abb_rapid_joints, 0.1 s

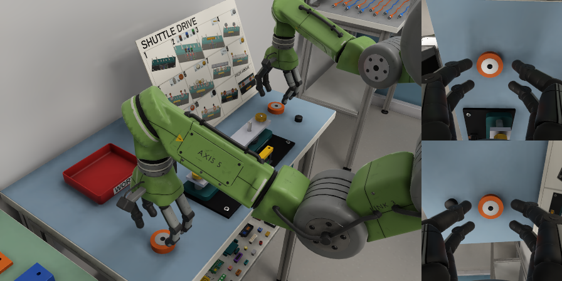R joints 18 -7 59 51 47 -130 32, 500 -331 939, -1 1 -100, 100 -5 -1, 56, tips 18 -36 146, 18 36 147, -18 36 147, -18 -36 147. L joints 9 -17 49 78 56 -142 -133, 448 250 933, 0 -1 -100, 100 0 0, 56, tips 19 36 147, 18 -36 147, -18 -35 147, -18 35 146. Torso joints 813. Base. Camera 75 637 1530, 45 -67 -59, -82 -57 2
T_ROB_R: MoveAbsJ [18.0,-6.9,59.1,51.0,47.4,-130.0,32.0], vmax, fine, tool0;
T_ROB_R: g_MoveTo 56.1;
T_ROB_R: Set_thumb [18.3,-36.5,146.4];
T_ROB_R: Set_index [18.4,35.6,146.7];
T_ROB_R: Set_middle [-18.4,35.8,146.8];
T_ROB_R: Set_ring [-18.4,-36.0,146.8];
T_ROB_L: MoveAbsJ [8.5,-16.8,48.5,78.4,55.9,-142.0,-133.2], vmax, fine, tool0;
T_ROB_L: g_MoveTo 56.2;
T_ROB_L: Set_thumb [18.6,36.3,146.6];
T_ROB_L: Set_index [18.4,-35.9,146.7];
T_ROB_L: Set_middle [-18.4,-35.5,146.8];
T_ROB_L: Set_ring [-18.4,35.3,146.5];
Set_torso [813.3];
Set_base [0.0,0.0,0.0];

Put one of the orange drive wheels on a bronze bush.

T_ROB_R: MoveAbsJ [18.1,-6.1,57.0,51.5,45.9,-128.2,27.6], vmax, fine, tool0;
T_ROB_R: g_MoveTo 56.2;
T_ROB_R: Set_thumb [18.3,-36.7,146.4];
T_ROB_R: Set_index [18.4,36.5,146.7];
T_ROB_R: Set_middle [-18.4,36.1,146.9];
T_ROB_R: Set_ring [-18.4,-36.3,146.9];
T_ROB_L: MoveAbsJ [8.4,-16.8,48.3,78.6,55.6,-141.8,-133.3], vmax, fine, tool0;
T_ROB_L: g_MoveTo 56.1;
T_ROB_L: Set_thumb [18.5,36.6,146.6];
T_ROB_L: Set_index [18.4,-36.4,146.7];
T_ROB_L: Set_middle [-18.4,-35.8,146.8];
T_ROB_L: Set_ring [-18.4,35.6,146.5];
Set_base [0.0,-0.1,0.0];
